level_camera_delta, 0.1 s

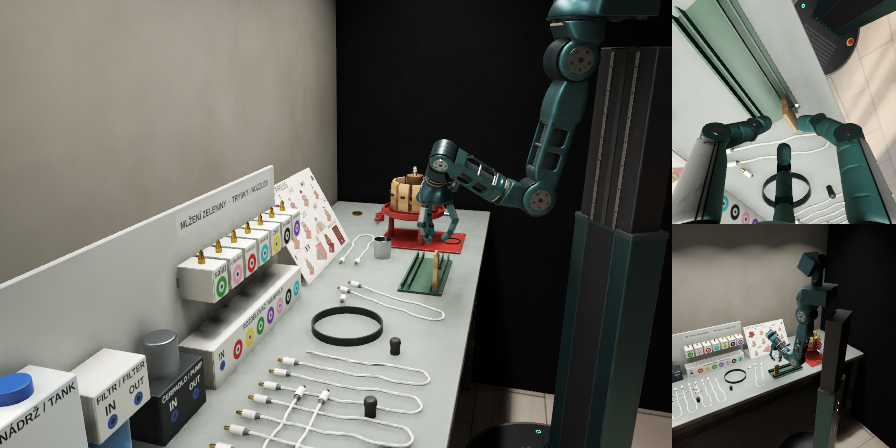R 270 474 1466, 6 100 -1, 19 -2 -98, 35, tips 0 -26 152, 22 13 152, -22 13 153. Base. Camera 637, 0 29 96, 100 1 0

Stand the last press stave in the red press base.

R499514487498497500501t500499500i500500500m499500500 B500500500
